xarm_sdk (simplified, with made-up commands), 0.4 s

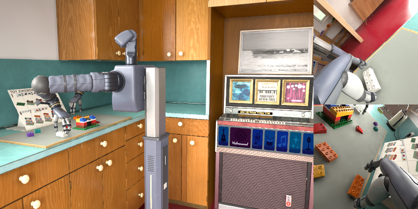R 662 -202 68, 0 0 -100, -11 99 0, 85, tips 15 -3 124, 24 97 126, 6 97 125, -10 40 66, -22 39 60. L 377 264 45, -1 0 -100, 99 -13 -1, 78, tips 15 -1 125, 23 -96 127, 6 -92 125, -10 -40 66, -22 -39 60. Base. Camera -809 1490 413, 42 -90 -13, -91 -42 -1
right.set_servo_cartesian([661.6, -202.3, 68.1, -179.9, -0.1, -173.9])
right.set_gripper_position(752)
right.move_thumb(15.0, -3.2, 124.4)
right.move_index(23.5, 96.6, 125.5)
right.move_middle(6.2, 96.9, 125.3)
right.move_ring(-9.9, 40.2, 66.5)
right.move_little(-21.6, 39.4, 60.0)
left.set_servo_cartesian([377.3, 264.5, 45.3, -179.5, -0.1, 82.3])
left.set_gripper_position(687)
left.move_thumb(15.1, -1.5, 124.6)
left.move_index(23.1, -96.0, 127.1)
left.move_middle(6.2, -92.2, 125.4)
left.move_ring(-9.9, -40.3, 65.7)
left.move_little(-21.7, -39.0, 59.9)
base.move(0.0, 0.0, 0.0)

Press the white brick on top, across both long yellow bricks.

right.set_servo_cartesian([661.7, -202.2, 68.1, -179.8, -0.1, -173.9])
right.set_gripper_position(749)
right.move_thumb(15.1, -2.8, 124.1)
right.move_index(23.5, 96.9, 124.9)
right.move_middle(6.2, 96.3, 125.3)
right.move_ring(-9.9, 40.3, 65.9)
right.move_little(-21.2, 39.5, 59.5)
left.set_servo_cartesian([377.2, 264.1, 33.6, -179.6, -0.1, 82.3])
left.set_gripper_position(619)
left.move_thumb(15.2, -7.8, 124.6)
left.move_index(24.0, -104.3, 125.3)
left.move_middle(6.1, -84.3, 125.4)
left.move_ring(-9.9, -40.4, 65.5)
left.move_little(-21.5, -39.0, 60.0)
